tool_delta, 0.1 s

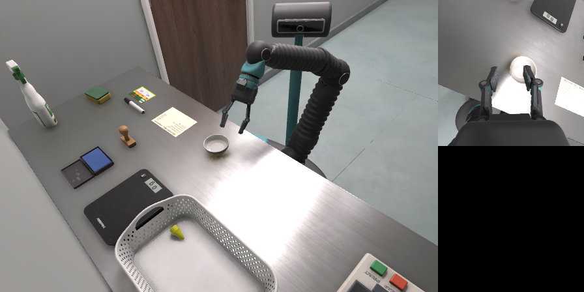R -23 635 730, -41 71 -57, -91 -25 34, 48. Camera 730, -7 70 71, 99 10 0

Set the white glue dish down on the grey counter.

R500504462500500500500
